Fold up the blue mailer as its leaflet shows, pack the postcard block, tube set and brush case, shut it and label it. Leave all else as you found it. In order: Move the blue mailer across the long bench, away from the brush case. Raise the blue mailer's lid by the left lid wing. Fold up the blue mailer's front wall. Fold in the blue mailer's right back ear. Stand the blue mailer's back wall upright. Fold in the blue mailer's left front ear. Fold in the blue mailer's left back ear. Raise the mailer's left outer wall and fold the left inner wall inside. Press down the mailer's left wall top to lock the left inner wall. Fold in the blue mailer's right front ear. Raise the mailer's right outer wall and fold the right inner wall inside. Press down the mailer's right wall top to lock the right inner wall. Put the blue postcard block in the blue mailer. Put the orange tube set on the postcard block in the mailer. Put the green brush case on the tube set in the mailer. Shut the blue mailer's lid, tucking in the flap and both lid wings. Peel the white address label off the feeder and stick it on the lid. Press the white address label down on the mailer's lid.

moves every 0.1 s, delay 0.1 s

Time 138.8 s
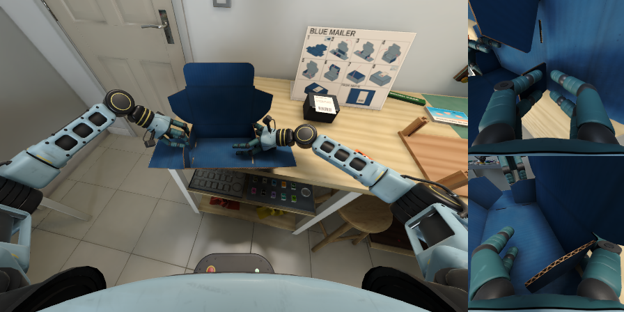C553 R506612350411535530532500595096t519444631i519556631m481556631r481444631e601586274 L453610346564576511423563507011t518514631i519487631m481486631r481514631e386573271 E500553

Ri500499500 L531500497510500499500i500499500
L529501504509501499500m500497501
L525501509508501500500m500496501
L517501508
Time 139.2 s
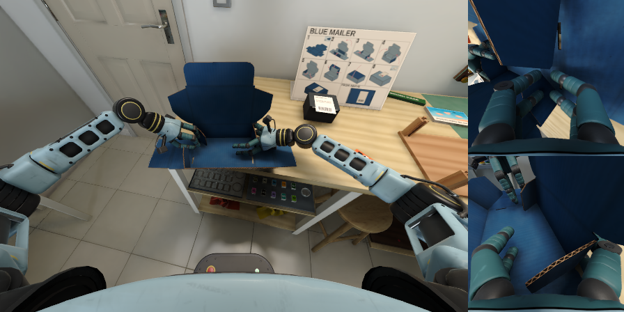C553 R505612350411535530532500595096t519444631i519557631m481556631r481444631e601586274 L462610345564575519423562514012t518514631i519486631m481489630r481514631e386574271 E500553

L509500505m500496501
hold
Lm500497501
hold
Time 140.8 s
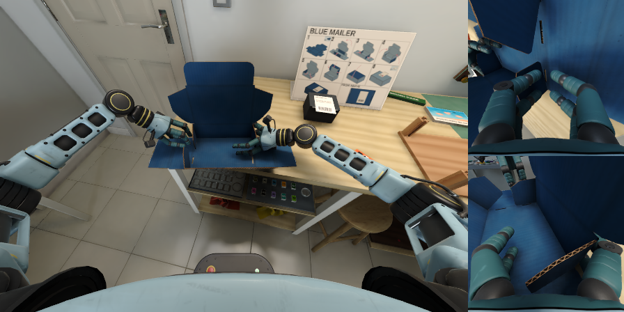C553 R506612350411535530532500595096t519444631i519556631m481556631r481444631e601586274 L452609347564576510423564507012t518514631i519486631m481485632r481514631e386573271 E500553

Le514529500
Le517531501
Lt500501500m500499500r500501500e519532501
L493498494497499499500t500513500i500488500m500487500r500513500e513524497
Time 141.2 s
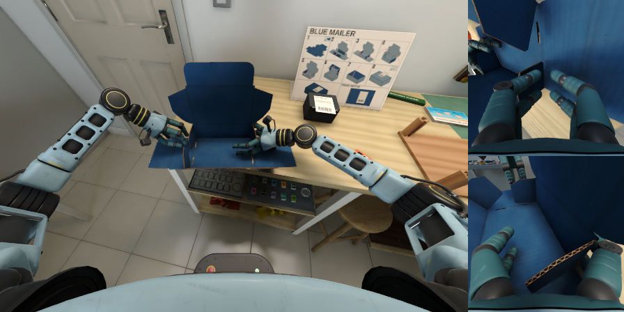C553 R505612350411535530532500595095t519444631i519556631m481556631r481444631e601586274 L449609347565576507424565505012t518514631i519486631m481486631r481514631e389581272 E500553

L482493486494498498500t500525500i500476500m500476500r500525500e500512491
L474488474493495495500t500525500i500475500m500475500r500525500e485503477
L472484464495491492500i500482499e475502460
L475483457498487489500m500491499
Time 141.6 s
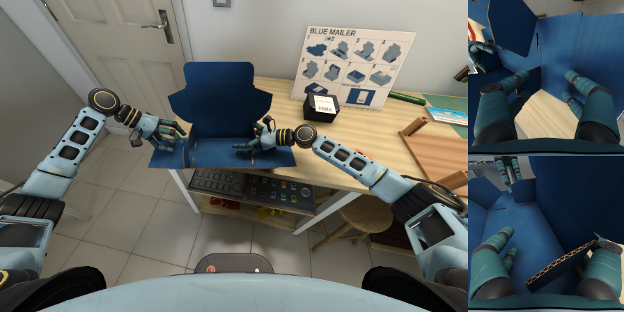C553 R505612350411535530532501595095t519444631i519556631m481556631r481444631e601586274 L443607342567574506426567498058t518538632i519464632m481464632r481536631e390586268 E500553

L478483453500483487500
L481484452501482487500
L484484453502481486500e480492421
Ri500499501 L484491458503483486500
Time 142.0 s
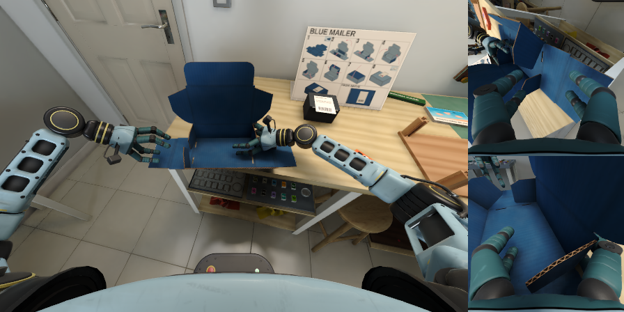C553 R506612350411535530532500595096t519444631i519556631m481556631r481444631e601586274 L436601327574564520438577485068t518542631i519458631m481458631r481541631e380584247 E500553

L481501465505484484500
Ri500498501 L475514474507485483500
L472526482508486482500
L471533487509487481500
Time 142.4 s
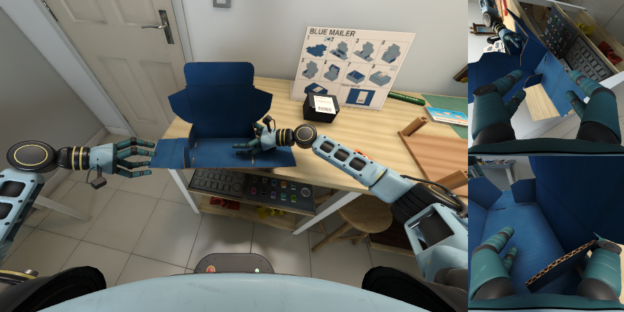C553 R506612351411535530532500595096t519444631i519557631m481556631r481444631e601586274 L430601317579548538456588481068t518542631i519458631m481458631r481541631e382591225 E500553

L471537490510488481500
L472538491511488481500
L474539492511489482500
L479542495509491485500e530520493
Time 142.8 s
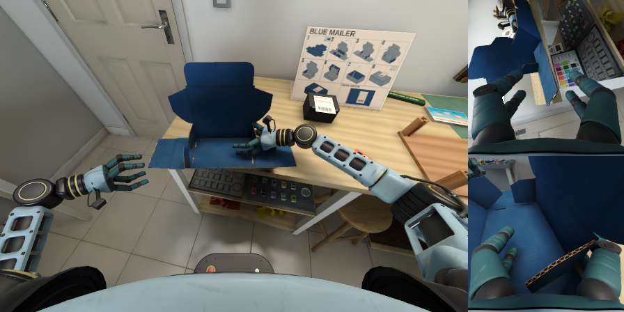C553 R506612351411535530532500595096t519444631i519557631m481556631r481444631e601586274 L420612314581525553478597487068t518542631i519458631m481458631r481541631e396603213 E500553

L486547498506493489500
Rr500504501 L492552502503495493500
Ri500497500 L498556504
L501546505
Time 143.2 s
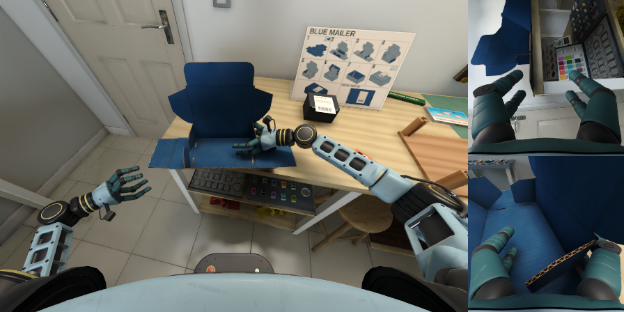C553 R506612351411535530532500595096t519444631i519556631m481556631r481444631e601586274 L415627313579511561492599494068t518542631i519458631m481458631r481541631e405609212 E500553

L502529503
L501513501500500501500
Ri500499500
L500500500
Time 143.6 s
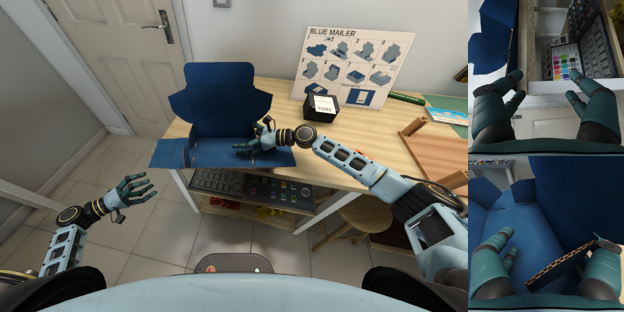C553 R506612351411535530532500595094t519444631i519555631m481556631r481444631e601586274 L416637314579510561492600494068t518542631i519458631m481458631r481541631e408612216 E500553

Ri500500501
Ri500501500
hold
L503500508
Ri500499500 L507500519
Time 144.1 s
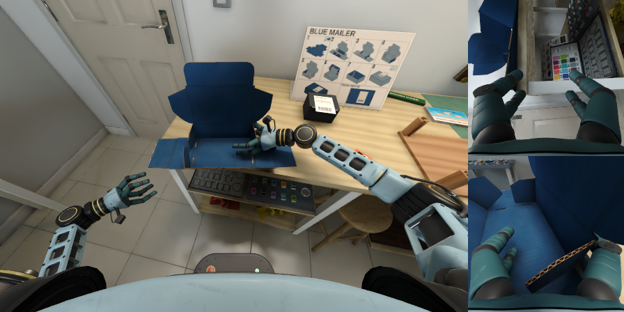C553 R505612351411535530532500595095t519444631i519556631m481556631r481444631e601586274 L416637314579510561492599494068t518542631i519458631m481458631r481541631e408612216 E500553

L512500529
L514500534
L512497530
L508492522
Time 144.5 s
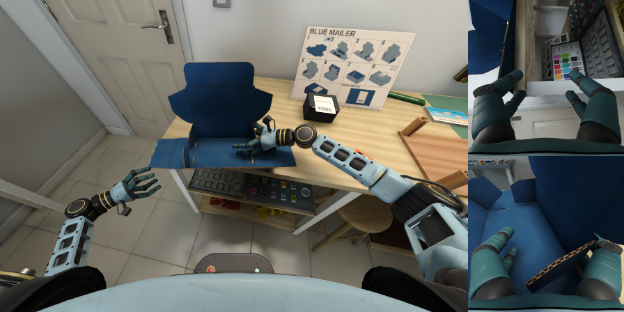C553 R505612351411535530532500595095t519444631i519556631m481556631r481444631e601586274 L419637322579510561492599494068t518542631i519458631m481458631r481541631e408613222 E500553

L504484513e494498504
L501476506
L500467502
L501459500499500501500
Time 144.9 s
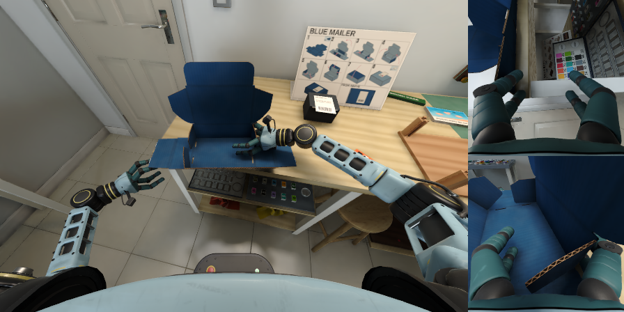C553 R505612351411535530532500595095t519444631i519556631m481556631r481444631e601586274 L421634328579510561492599494068t518542631i519458631m481458631r481541631e406613225 E500553

L506454499497500504500
L510451499494500507500
L517452498492500511500
L522455497490500513500
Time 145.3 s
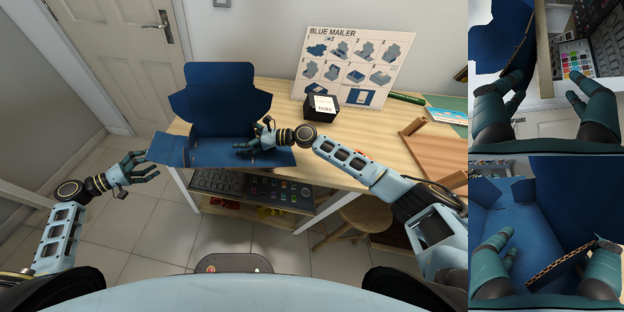C553 R506612351411535530532500595095t519444631i519556631m481556631r481444631e601586274 L422619328578516561488599490067t518542631i519459631m481458631r481541631e402610222 E500553

L529461495489500515500
Ri500500501 L534468494488500516500i500498501e466469503
Rr500504502 L537475493487500516500
L538480493487500516500i500497501
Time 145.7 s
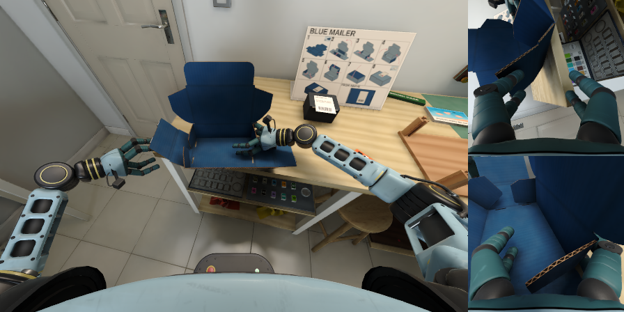C553 R506612351411535530532500595096t519444631i519556631m481556631r481444631e601586274 L430606327573536558472593478067t518542631i519459631m481458631r481541631e392602220 E500553

Rr500505502 L537484493488500515500
Ri500498500 L536488493489501514500i500498500
L534493491492501511500
L531497488494500507500
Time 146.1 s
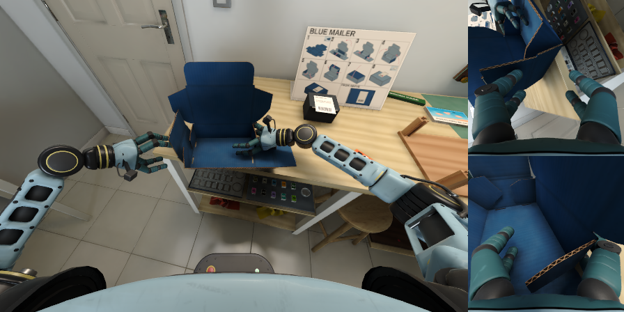C553 R506612351411535530532500595097t519444631i519557631m481556631r481444631e601586274 L441601325566554552458584467069t518542631i519457632m481458631r481541631e382591227 E500553

Ri500498500r500505501 L529499486497500504500i500500499
L529500485498500503500
L529501487498501503500
L528501492498501503500
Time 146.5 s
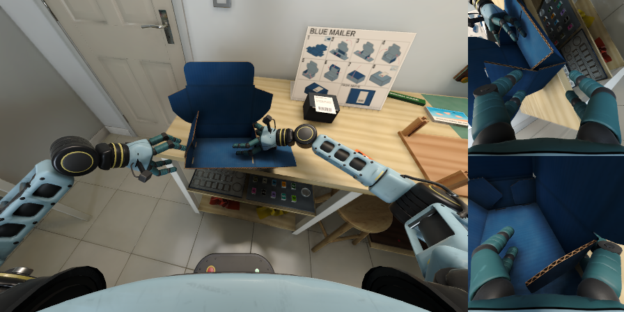C553 R506612351411536530532500595095t519444631i519556631m481556631r481444631e601586274 L452600320561563548450578461068t518542631i519457631m481458631r481541631e379586232 E500553

L526501497497500503500
L525501501497500504500
L520501505497500504500i500501500
L513501512497501504500
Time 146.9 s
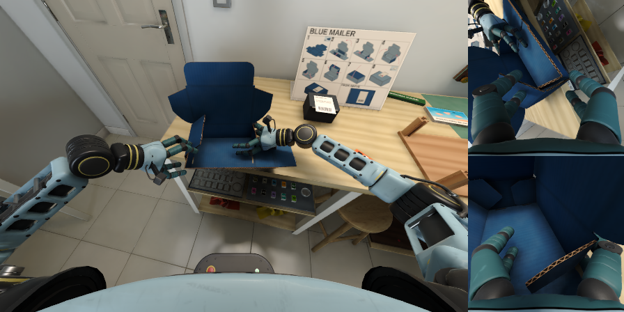C553 R506612351411535530532500595095t519444631i519556631m481556631r481444631e601586275 L460600319559566547448575459069t518542631i519457631m481459631r481541631e378585240 E500553

L506501518497501504500
Rr500504501 L503502523497501504500i500497501
L502502521496500505500i500494501
R499508498503500498500r500501500 L503503516494499507500i500491501
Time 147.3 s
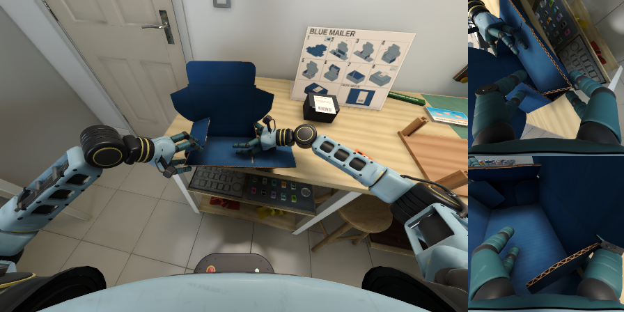C553 R506612351412535531533500594097t519444631i519558630m481557631r481447632e601586275 L464600323556570544444571457061t518542631i519465630m481458631r481541631e382588249 E500553

Ri500495502m500499501r500498500 L504503511492499510500i500488501
Rr500497499 L504504508491499511500i500485501m500500501
Ri500493503m500497501r500495499 L505505507490499512500i500482501
Ri500491503r500494498 L505506507490499512500i500479500
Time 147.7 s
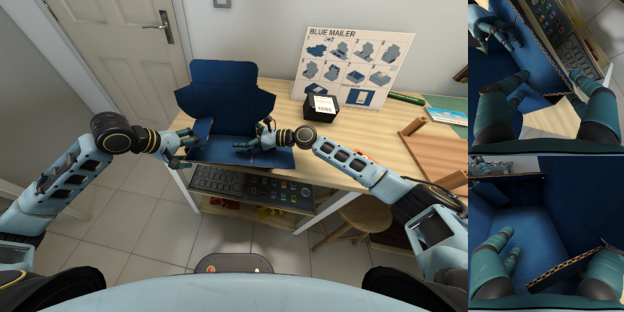C553 R506612352412534533535500594100t519444631i519560629m481559630r481450632e602587274 L464601326550577539438563453057t518542631i519469631m481458631r481541631e386589258 E500553

Rm500496501r500492498 L506507508490499512500i500476499
Ri500489504m500496501r500491498 L506509508489499512500i500474499
Ri500488504m500495501r500490498 L506509508490499510500i500472498
R497508497i500487504r500489498 Li500469498m500504502
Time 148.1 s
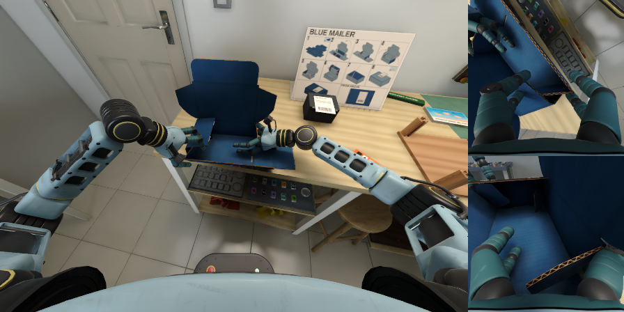C553 R506612352412534533535500594100t519444631i519561629m481558631r481450632e602587275 L465601327540586533432552449056t518542631i519470631m481455630r481541631e390588266 E500553

Ri500486504r500488497 Li500467497m500506503
Ri500485504m500495501r500487497 Li500464496
Rr500486497 Li500462495m500507503
Ri500485505m500495502r500486497 Li500460494m500509503
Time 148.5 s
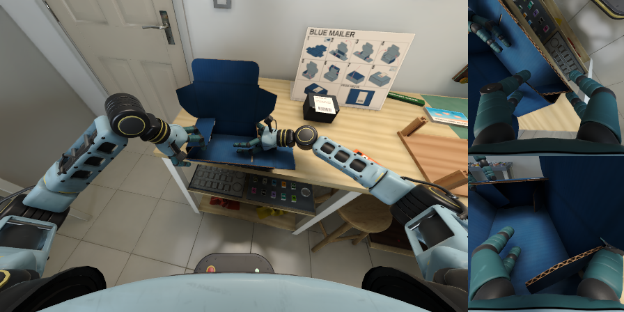C553 R507612352412534533535500594099t519444631i519559630m481557631r481449632e602587275 L465601327537588531430548447056t518542631i519469631m481454630r481541631e392588269 E500553

Ri500485505m500496502r500485497 L505511508495500503500t500496500i500479500m500509502r500497500
Ri500485504r500485496 L503513512494502505500i500489500m500508501
Ri500484504 L501515516492505506500i500492500r500497500
Ri500484504r500487496 L499518519491506508500i500492500m500504501r500498500
